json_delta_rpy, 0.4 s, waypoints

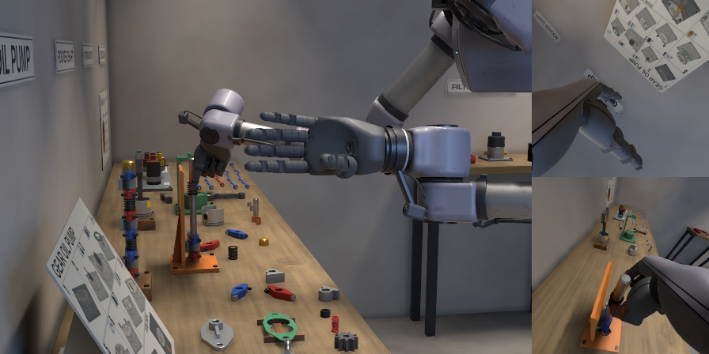R 650 -404 198, 33 9 -94, 16 -99 -4, 9, tips 15 29 124, 22 62 125, 5 45 62, -12 43 56, -28 41 51. L 294 366 373, 49 86 12, -87 49 6, 96, tips 15 12 123, 26 -105 124, 5 -106 125, -16 -106 122, -40 -102 103. Base. Camera 135 1292 504, 20 -97 -16, -98 -20 0

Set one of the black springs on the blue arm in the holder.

{"right": {"position": {"x": 0.1, "y": 0.1, "z": -81.9}, "rotation": {"roll": 0.0, "pitch": -0.2, "yaw": 0.0}, "grip": 0.00, "thumb": {"thumb_x": 3.2, "thumb_y": 13.9, "thumb_z": -3.9}, "index": {"index_x": -1.0, "index_y": -13.9, "index_z": -5.0}, "middle": {"middle_x": 0.0, "middle_y": 0.0, "middle_z": -0.1}, "ring": {"ring_x": 0.1, "ring_y": 0.1, "ring_z": 0.0}, "little": {"little_x": 0.2, "little_y": 0.1, "little_z": -0.1}}, "base": {"forward": 0.0, "left": -0.1, "turn_left": 0.0}}
